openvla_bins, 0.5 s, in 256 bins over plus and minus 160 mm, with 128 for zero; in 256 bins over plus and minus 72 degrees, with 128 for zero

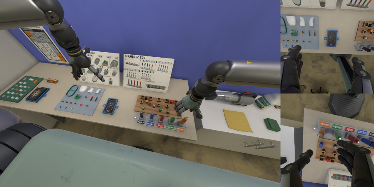R 271 106 575, 1 58 81, -99 9 -5, 64, tips 0 -47 145, 23 34 147, 0 34 147, -23 35 147. L -287 -93 536, 0 58 81, 98 17 -12, 126, tips 0 76 145, 23 -74 147, 0 -74 147, -23 -74 147. Base. Camera 710, 0 -58 -81

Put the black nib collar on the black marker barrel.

113 124 154 128 115 110 69 128 141 128 128 123 128 128 124 128 128 122 128 128 128 128 128 128 128 255 128 128 128 128 128 128 128 128 128 128 128 128 128 128 128
